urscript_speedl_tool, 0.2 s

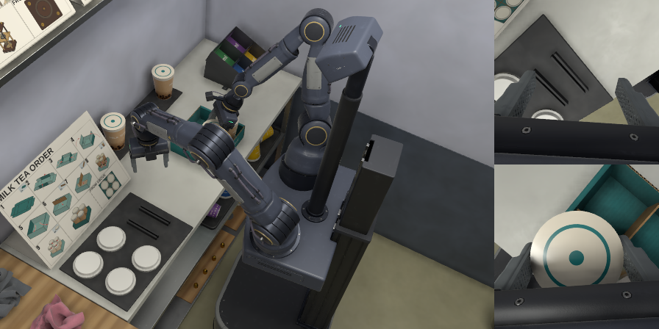R 2 1416 1303, -41 90 -12, -28 0 96, 86. L -190 1368 1094, 0 100 0, 96 0 28, 87. Base. Camera 1564, 7 77 63, 100 -9 0

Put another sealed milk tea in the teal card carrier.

speedl(in_tool([-0.041, -0.004, 0.089, 0.00, 0.00, 0.00]), a=5) # right
rq_move(74) # right
speedl(in_tool([0.000, 0.000, 0.000, 0.00, 0.00, 0.00]), a=5) # left
rq_move(52) # left
set_base([0.000, 0.000, 0.00])
